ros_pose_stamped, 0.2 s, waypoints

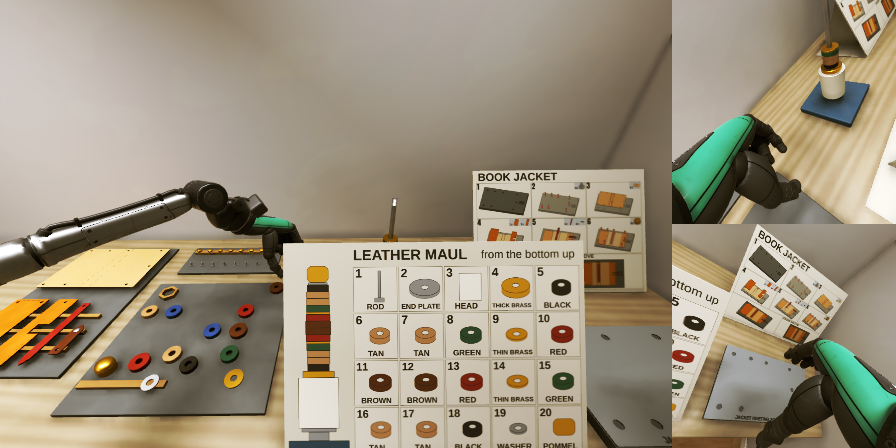R 379 -425 251, 0 0 -100, 97 -26 0, 96, tips 15 -12 123, 21 106 124, 4 106 125, -13 107 122, -28 104 102. L 594 140 116, -13 -23 -96, -87 50 -1, 25, tips 15 -19 125, 15 -75 125, 7 -44 74, -10 -40 66, -22 -39 60. Base. Camera 158 7 466, 87 6 -49, 7 -100 -1
right_pose: {position: {x: 0.3787, y: -0.4250, z: 0.2513}, orientation: {x: -0.794, y: -0.608, z: 0.001, w: 0.002}}
right_gripper: {position: 0.0960}
right_thumb: {thumb_x: 0.0150, thumb_y: -0.0120, thumb_z: 0.1231}
right_index: {index_x: 0.0211, index_y: 0.1056, index_z: 0.1242}
right_middle: {middle_x: 0.0040, middle_y: 0.1063, middle_z: 0.1253}
right_ring: {ring_x: -0.0125, ring_y: 0.1067, ring_z: 0.1216}
right_little: {little_x: -0.0281, little_y: 0.1044, little_z: 0.1022}
left_pose: {position: {x: 0.5939, y: 0.1404, z: 0.1161}, orientation: {x: 0.495, y: -0.859, z: 0.071, w: 0.115}}
left_gripper: {position: 0.0250}
left_thumb: {thumb_x: 0.0146, thumb_y: -0.0191, thumb_z: 0.1245}
left_index: {index_x: 0.0148, index_y: -0.0746, index_z: 0.1252}
left_middle: {middle_x: 0.0065, middle_y: -0.0436, middle_z: 0.0744}
left_ring: {ring_x: -0.0100, ring_y: -0.0402, ring_z: 0.0664}
left_little: {little_x: -0.0216, little_y: -0.0388, little_z: 0.0597}
base: {forward: 0.0000, left: 0.0000, turn_left: 0.000}

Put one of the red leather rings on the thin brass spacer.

right_pose: {position: {x: 0.3789, y: -0.4253, z: 0.2512}, orientation: {x: -0.794, y: -0.608, z: 0.001, w: 0.002}}
left_pose: {position: {x: 0.5755, y: 0.1879, z: 0.0907}, orientation: {x: 0.470, y: -0.876, z: 0.052, w: 0.099}}
left_gripper: {position: 0.0248}
left_thumb: {thumb_x: 0.0147, thumb_y: -0.0191, thumb_z: 0.1245}
left_index: {index_x: 0.0149, index_y: -0.0738, index_z: 0.1255}
left_middle: {middle_x: 0.0058, middle_y: -0.0438, middle_z: 0.0738}
left_little: {little_x: -0.0212, little_y: -0.0389, little_z: 0.0594}
